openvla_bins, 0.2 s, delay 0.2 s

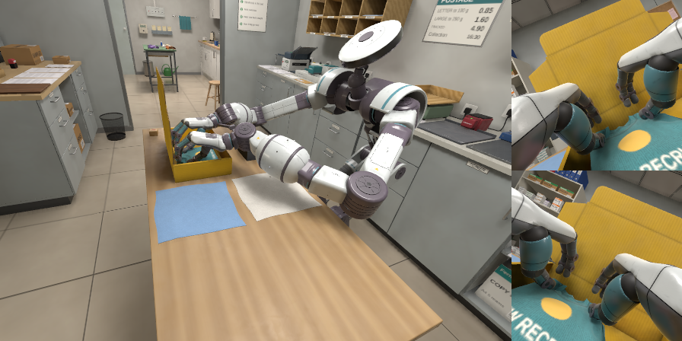R -312 -99 1006, -53 85 2, -64 -38 -67, 22, tips 22 37 153, 30 79 154, 6 79 154. L -272 -45 922, -68 65 33, 70 45 55, 22, tips 22 -36 153, 30 -78 155, 6 -79 154. Base. Camera 525, 7 -85 -52

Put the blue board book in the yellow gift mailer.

128 128 128 128 128 128 8 128 140 124 128 121 126 128 124 126 128 128 128 128 128 128 34 128 130 129 128 126 129 128 127 129 128 128 128
